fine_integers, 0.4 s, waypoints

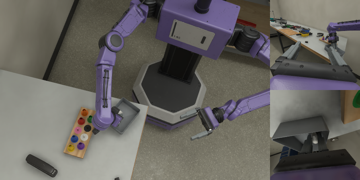R 559 -195 27, -51 13 -85, -26 -97 0, 22. L 551 125 176, 68 -73 -7, -73 -68 -5, 94. Camera 1102 -16 1530, -42 -9 -90, -35 93 7
55915,-19492,2670,-29294,3815,8408,2190,55052,12533,17551,17994,-8353,17116,9400

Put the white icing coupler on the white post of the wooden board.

56318,-19290,9189,-29674,5091,6335,1635,55039,12539,17564,17992,-8351,17116,9400
